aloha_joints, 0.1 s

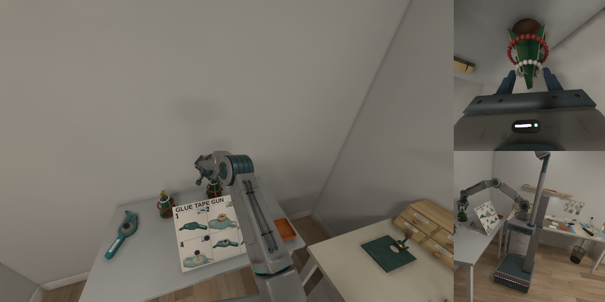R joints -9 59 16 68 -48 47 -98, 757 140 136, 36 -25 -90, 57 82 0, 59. Torso joints 590. Base. Camera 12 140 823, 84 -10 -53, -11 -99 0
[-0.161, 1.023, 0.271, 1.190, -0.831, 0.818, -1.718, 0.54, 0.590, 0.000, 0.000, 0.000]

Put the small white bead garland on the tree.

[-0.164, 1.031, 0.266, 1.190, -0.834, 0.810, -1.712, 0.45, 0.590, 0.000, 0.000, 0.000]
